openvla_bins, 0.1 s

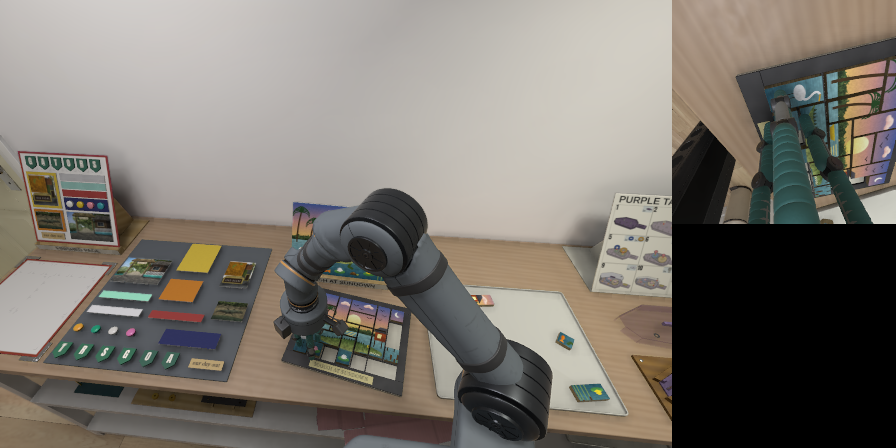R -68 306 765, 0 74 67, -25 -65 72, 40. Base. Camera 777, 0 -74 -67

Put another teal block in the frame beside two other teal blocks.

128 128 128 128 128 128 110 128 128 128
